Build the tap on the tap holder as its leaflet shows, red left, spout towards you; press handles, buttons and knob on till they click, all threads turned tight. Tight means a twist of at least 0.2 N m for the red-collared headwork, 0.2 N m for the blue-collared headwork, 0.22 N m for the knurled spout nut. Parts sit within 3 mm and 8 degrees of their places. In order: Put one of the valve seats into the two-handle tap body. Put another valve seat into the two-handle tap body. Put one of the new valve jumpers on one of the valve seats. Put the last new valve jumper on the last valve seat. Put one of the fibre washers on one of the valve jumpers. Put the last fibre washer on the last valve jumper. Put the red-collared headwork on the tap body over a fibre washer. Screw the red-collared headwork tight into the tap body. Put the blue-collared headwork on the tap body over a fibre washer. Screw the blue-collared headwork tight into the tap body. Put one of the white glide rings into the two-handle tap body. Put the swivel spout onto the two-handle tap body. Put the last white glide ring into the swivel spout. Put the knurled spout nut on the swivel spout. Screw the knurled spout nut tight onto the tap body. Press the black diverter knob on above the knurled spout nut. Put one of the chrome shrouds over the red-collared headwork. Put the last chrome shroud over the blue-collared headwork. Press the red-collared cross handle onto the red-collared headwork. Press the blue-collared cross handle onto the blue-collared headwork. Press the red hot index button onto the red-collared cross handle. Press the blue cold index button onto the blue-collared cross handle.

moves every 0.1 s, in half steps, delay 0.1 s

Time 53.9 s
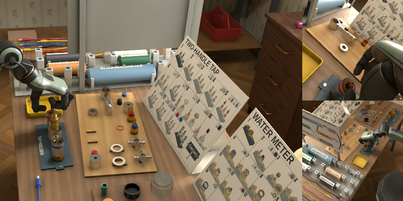C533 R437710544500600500592500539021t522528629i523584630m508552589r487549579e341671481

R573486511500468500500
R579500513500464500500
R577508512500464500500
R574510509500464500500
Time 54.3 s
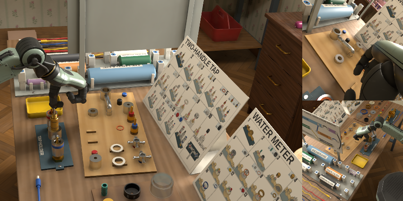C533 R454707546500600500578500562021t522528629i523584630m508552589r487549579e360671491

R570512509500464500500
R570516509501464498500
R570520509503464499500
R569522511502466501500
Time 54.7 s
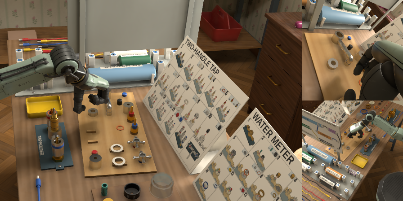C533 R468709548500600500560500580021t522528629i523584630m508552590r487549579e374668494

R565526509500468500500
R562526508501468498500
R553526507501472498500
R547528506501478498500
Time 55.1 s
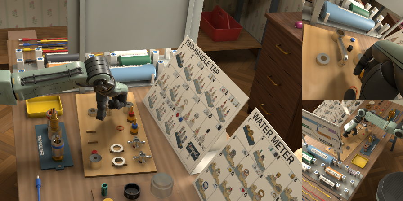C533 R485716551499600500534500594021t522528629i523584630m508552590r487549579e398658499

R539530505501482498500
R526526504501486498500
R514520503501492498500
R504510502
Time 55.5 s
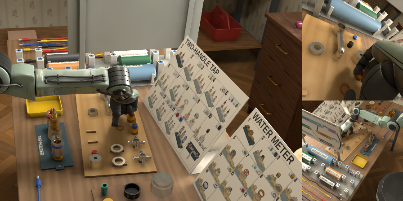C533 R492722552499600500522500598021t522528629i523584630m508552590r487549579e409651501

hold
hold
R500512500498500499500
R500526500
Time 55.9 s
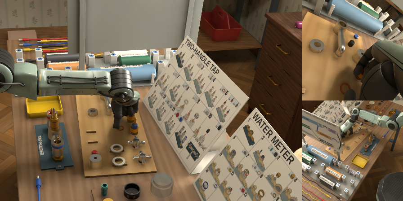C533 R492723552500600500521500598021t522528629i523584630m508552590r487549579e409651501

R500528500
R501524498
R500520500
R498520499
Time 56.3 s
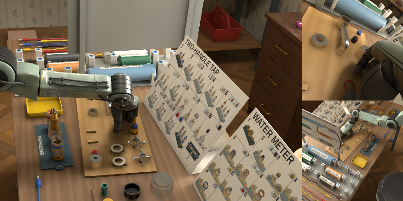C533 R492729552500600500521500598021t522528629i523584630m508552589r487549579e410650501

hold
hold
hold
hold
